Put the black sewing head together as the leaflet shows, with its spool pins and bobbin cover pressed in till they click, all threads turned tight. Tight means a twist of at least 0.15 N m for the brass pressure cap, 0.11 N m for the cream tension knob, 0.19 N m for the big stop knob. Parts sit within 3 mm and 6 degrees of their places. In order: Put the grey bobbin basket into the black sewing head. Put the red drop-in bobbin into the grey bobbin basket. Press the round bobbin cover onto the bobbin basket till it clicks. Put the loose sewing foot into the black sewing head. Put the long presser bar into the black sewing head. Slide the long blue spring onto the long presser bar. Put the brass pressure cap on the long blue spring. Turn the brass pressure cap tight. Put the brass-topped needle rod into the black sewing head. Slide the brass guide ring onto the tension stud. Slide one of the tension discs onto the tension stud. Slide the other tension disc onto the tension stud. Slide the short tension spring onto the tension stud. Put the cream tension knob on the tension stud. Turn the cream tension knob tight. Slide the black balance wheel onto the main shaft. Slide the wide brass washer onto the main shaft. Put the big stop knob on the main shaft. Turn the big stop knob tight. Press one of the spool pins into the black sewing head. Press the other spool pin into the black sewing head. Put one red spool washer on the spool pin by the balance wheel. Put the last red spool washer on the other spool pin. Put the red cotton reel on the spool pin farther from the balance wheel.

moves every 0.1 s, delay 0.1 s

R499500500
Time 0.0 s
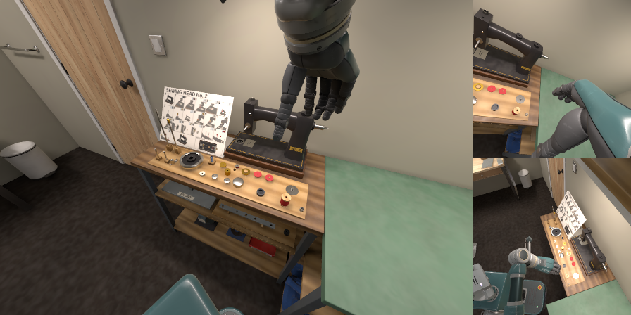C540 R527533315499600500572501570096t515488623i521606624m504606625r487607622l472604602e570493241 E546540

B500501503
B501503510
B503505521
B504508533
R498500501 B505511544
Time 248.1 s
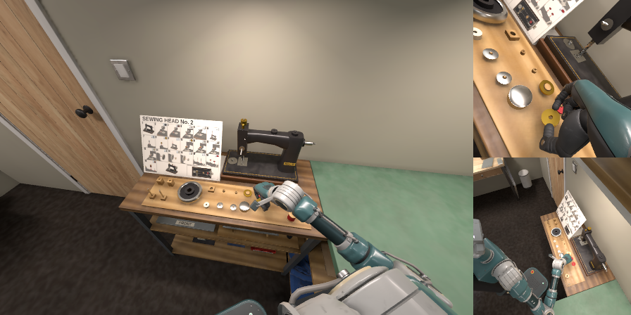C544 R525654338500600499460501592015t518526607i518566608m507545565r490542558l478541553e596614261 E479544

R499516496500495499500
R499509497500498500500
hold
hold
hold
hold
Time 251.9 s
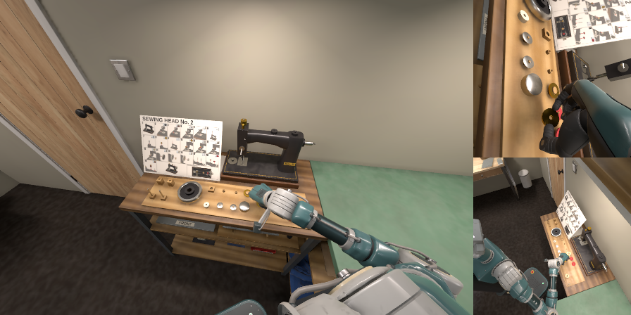C544 R526651338529592527429502570015t518525607i517566608m506544567r490541560l478541555e600608266 E479544

R497498498508486487500
R497498500508487487500
R497497501508487487500
R496496502508487486500
R496495503507487485500
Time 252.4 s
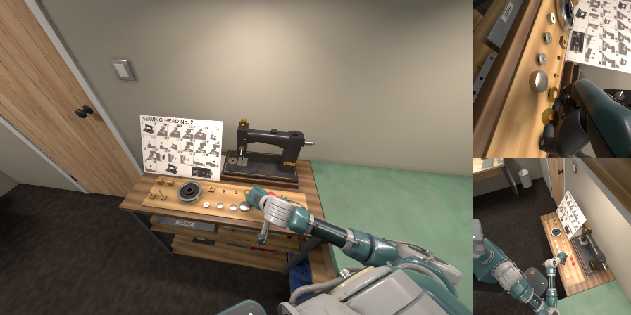C544 R525650339539578548415511552015t518525607i517566608m506544567r490541560l478541555e601606270 E479544

R495495504507487485500
R494494505507487485500
R493493505506487485500
R493492506505488485500
R493491508505488485500
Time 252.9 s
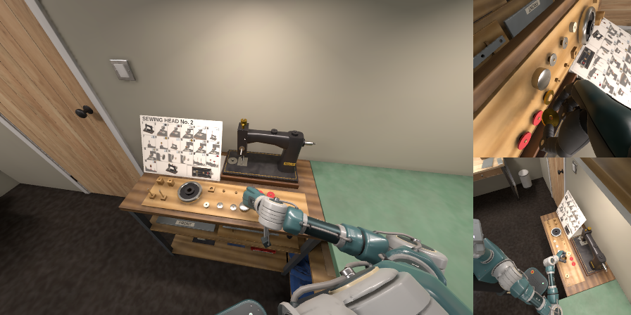C544 R523646342545560566411530533015t518525607i517566608m506544567r490541560l478541555e598606276 E479544

R492490509505488484500
R491489510505488484500
R490489510504489484500
R490488511504489483500
R489487512504489483500
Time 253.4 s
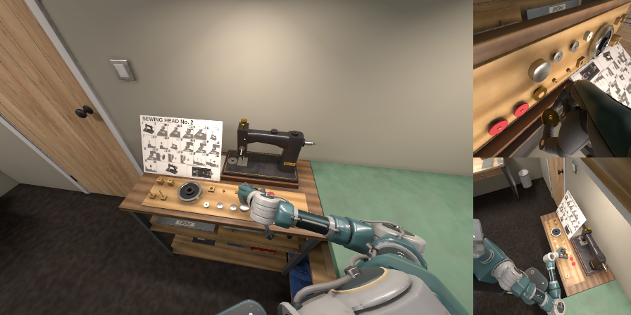C544 R519641348544542579417553518015t518525607i517566608m506544567r490541560l478541555e593606284 E479544

R489486514503489483500
R488486515503490483500
R487484515503490482500
R487484515503490482500
R487483516502490482500
